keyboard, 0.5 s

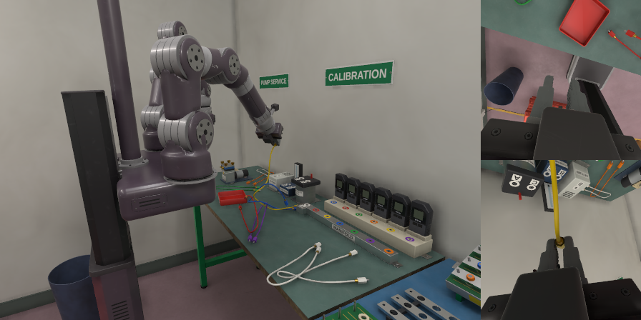R 138 224 1145, 33 60 73, -91 0 42, 12. L -168 226 1276, 1 100 0, 51 0 -86, 23. Base. Camera 533, -1 25 97, 100 5 0

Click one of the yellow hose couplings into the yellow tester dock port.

R> a4 r51 s38 e10 x12
